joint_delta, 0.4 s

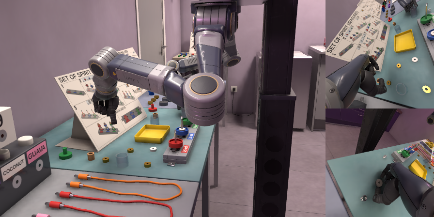R joints 88 54 -112 100 86 -90 -100, 248 -252 5, -9 -6 -99, -51 86 0, 19, tips 17 23 107, 17 71 108, 6 44 74, -10 40 66, -21 39 59. L joints 88 60 -87 107 87 -75 -46, 393 270 133, 0 0 -100, -50 87 0, 17, tips 17 -24 107, 17 -69 108, 6 -43 74, -10 -40 66, -22 -39 60. Torso joints 656. Base. Camera -16 1117 447, 26 -92 -28, -96 -26 -4

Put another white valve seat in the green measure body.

R499495495491494506494499t500500500i500500500m500500499r500500500l500500500 L500500500500500500500499t500500500i500500500m500500500r500501501l500500500 B500500500
